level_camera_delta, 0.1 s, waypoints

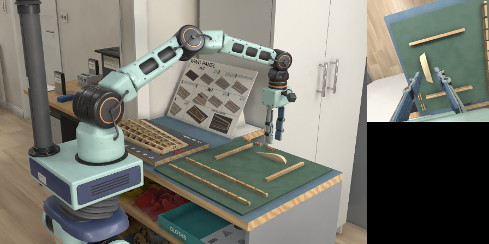R 325 601 1580, -1 100 0, -75 -1 -66, 42. Base. Camera 701, 0 33 95, 100 1 0

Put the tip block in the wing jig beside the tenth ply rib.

R514524496501500499500 B499500500
